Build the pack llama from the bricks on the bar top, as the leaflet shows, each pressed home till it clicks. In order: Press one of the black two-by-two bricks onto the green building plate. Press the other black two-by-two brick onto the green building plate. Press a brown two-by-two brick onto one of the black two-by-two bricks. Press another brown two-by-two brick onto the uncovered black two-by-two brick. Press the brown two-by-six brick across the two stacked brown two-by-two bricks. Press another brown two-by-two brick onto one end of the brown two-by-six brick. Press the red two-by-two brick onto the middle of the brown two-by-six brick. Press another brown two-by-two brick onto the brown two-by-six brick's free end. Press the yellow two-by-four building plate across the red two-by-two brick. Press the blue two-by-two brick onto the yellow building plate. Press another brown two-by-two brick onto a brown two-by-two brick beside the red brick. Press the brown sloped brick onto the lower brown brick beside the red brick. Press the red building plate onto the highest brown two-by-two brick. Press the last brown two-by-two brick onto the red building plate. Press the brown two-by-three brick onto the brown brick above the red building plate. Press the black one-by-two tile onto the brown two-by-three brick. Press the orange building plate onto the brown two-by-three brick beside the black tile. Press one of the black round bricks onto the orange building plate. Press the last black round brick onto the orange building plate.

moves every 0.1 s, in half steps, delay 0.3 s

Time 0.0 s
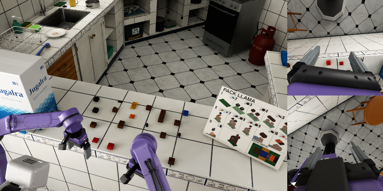C541 R504709368500600500586500448094e528689296 L432730419500600500414500552094e349687410

hold
R500496500 L500496500
R500486500e500486500 L500486500e500486500
R500472500e500472500 L500472500e500472500
R500454500e500456500 L500454500e500456500
R500440498e496442500 L500440500e502444498
R500432500e494436501 L500432500e502438498
R500430500e494434499 L500430500e502436496
R500438500e498438500 L500436498e500440498
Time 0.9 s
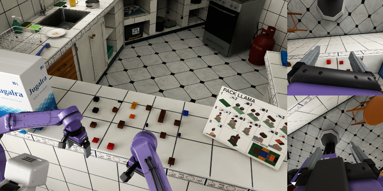C541 R504706369500600500585500448094e528686296 L432726419500600500414500552094e349684410

R500440500e500440500 L500440500e500442500
R500442500e500442500 L500442500e500442500
R500440500e500442500 L500442500e500442500
R500440500e500442500 L500442500e500442500
R498442500e500442500 L500442500e500442500
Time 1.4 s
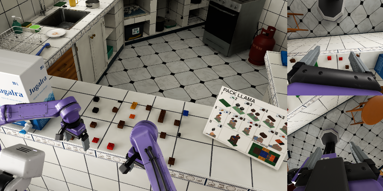C541 R504693368500600500585500448094e527674296 L432714419500600500414500552094e349672409

R498444500e502442500 L500444500e500442500
R500442500e500442500 L500442500e500442500
R500444500e502444500 L500444500e498442500
R500442500e502442500 L500442500e498442500
R500448498e506446499 L500448500e498444502
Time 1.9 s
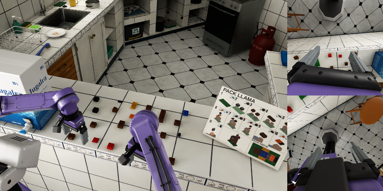C541 R504682369500600500585500448094e527663296 L432703419500600500414500552094e350661409

R500458498e508454499 L500458500e496450504
Re506470499
R500488500
L500496500
hold
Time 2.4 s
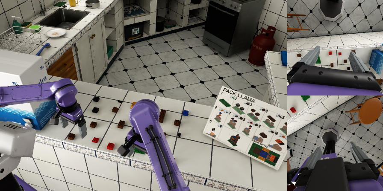C541 R504672368500600500585500448094e528653296 L432693419500600500414500552094e349651410

hold
hold
L501508508500486500464
L502518516500472500500
L503530526500456500500
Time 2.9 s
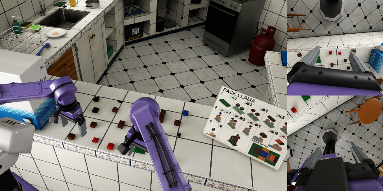C541 R504671368500600500585500448094e528651296 L432691419500600500414500552094e349649410

L504536530500450500500
L502538530500448500500
L502538530500446500500
L502536530500446500500
L504538530500446500500
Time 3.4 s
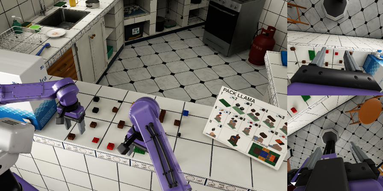C541 R504671368500600500585500448094e528651296 L432696423500600500406500533058e350650411

L504536532500446500500
L504538532500446500500
L504538532500446500500
L504538530502448500500
L504538530502448500500
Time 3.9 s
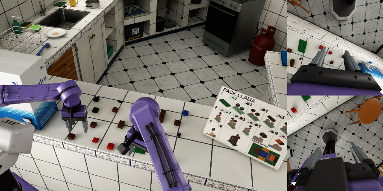C541 R504670368500600500585500448094e528651296 L433703428500600500400500498058e350652414

L504538530502448500500
L504538530500446498500
L504538532500446498500
L504538532500446498500
L504536532500446500500
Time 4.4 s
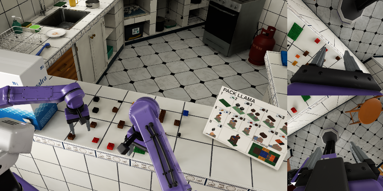C541 R504670368500600500585500448094e528651296 L433710434500600500407500464058e351654416

L504538530500446500500
L504536530500446500500
L504538530500448500500
L504538530500448500500
L504538530500448500500
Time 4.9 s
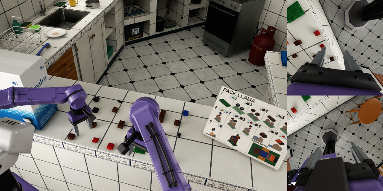C541 R504670368500600500585500448094e528651296 L434717440500600500425500434058e353657419

L504538530502446500500
L504538532502446500500
L504538532502446500500
L502538532500446500500
L502538530500446500500
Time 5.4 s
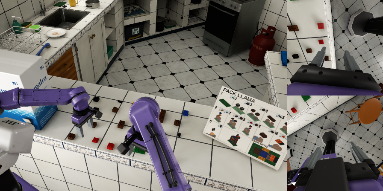C541 R504670368500600500585500448094e528651296 L435724446500600500452500412058e355660421

L502538530500446500500
L504538530500446500500
L504536530500448500500
L504538530500448500500
L504536532502448500500
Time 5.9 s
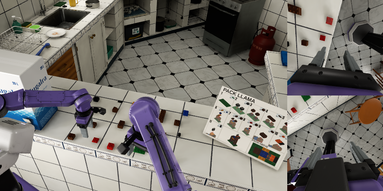C541 R504670368500600500585500448094e528651296 L435732452500600500485500401058e357663424

L504538532502446500500
L504538532502446500500
L504538530500446498500
L504538530500446498500
L504538530500446498500
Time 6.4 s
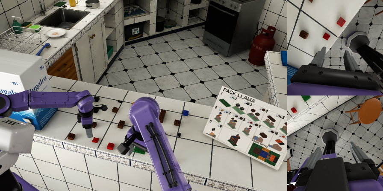C541 R504670368500600500585500448094e528651296 L436739457500600500520500402058e360666426

R500500500 L504538532500446500500
L504538530500448500500
L504536530500448500500e521514508
L504538530502448500500
L504538530502446500500
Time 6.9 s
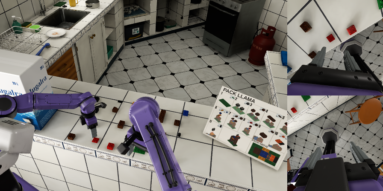C541 R504670368500600500585500448094e528651296 L437746463500600500553500415058e363670428

L504538532502446500500
L504536530500448500500
L503534528500452500500
L502524520500466500500
hold
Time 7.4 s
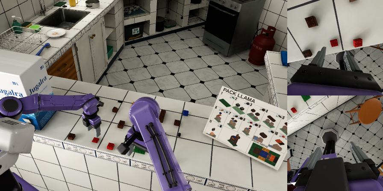C541 R504670368500600500585500448094e528651296 L438752468500600500576500436058e367673430

hold
hold
hold
hold
hold
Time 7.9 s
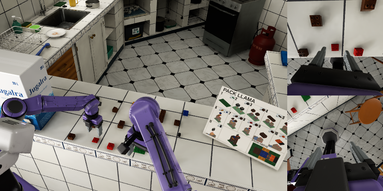C541 R504670368500600500585500448094e528651296 L438757472500600500589500454058e369676431

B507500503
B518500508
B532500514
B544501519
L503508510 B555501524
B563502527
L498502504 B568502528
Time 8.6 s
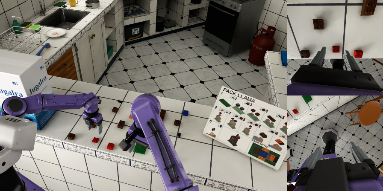C541 R505670374500600501586500450094e532651303 L438756476500600501589500455058e371676435

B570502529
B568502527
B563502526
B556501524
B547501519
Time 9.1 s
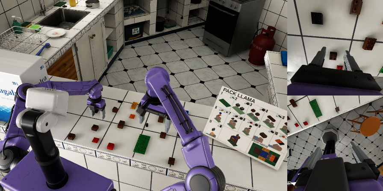C541 R515670411500600500591500458094e547651342 L438757507500600500593500464058e374676458

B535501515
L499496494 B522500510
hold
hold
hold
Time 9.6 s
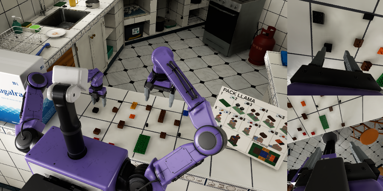C541 R520671443500600500594500465094e557651375 L436757532500600500596500471058e376676478

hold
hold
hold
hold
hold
